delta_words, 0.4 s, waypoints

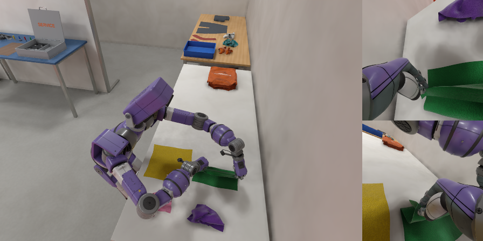R 139 1089 812, 6 95 30, 76 -23 61, 0, tips 15 41 123, 21 55 126, 4 55 126, -12 49 122. L 355 1089 755, 6 95 30, -33 -26 91, 0, tips 12 -47 121, 22 -53 125, 3 -55 125, -12 -48 122. Base. Camera 1956, 1 66 75, 100 -2 0

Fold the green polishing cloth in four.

R left 5 down 19 near 19 tipaway 3 cw 1t505533483i499479490m501490494 L left 5 down 18 near 18 tipaway 2 tipright 1t507474486i498518491m501511494r500499500 B500500500
